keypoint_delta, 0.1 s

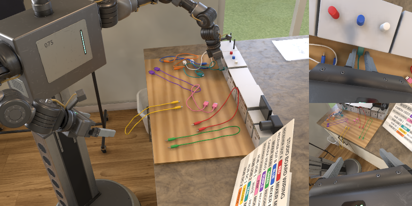R -211 671 763, 51 66 55, 74 0 -68, 110. L 295 950 1510, 31 95 3, 8 0 -100, 25. Base. Camera 1028, -4 62 79, 100 6 0

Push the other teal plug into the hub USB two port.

R499500500 L483473502499500489502500505 B500500500
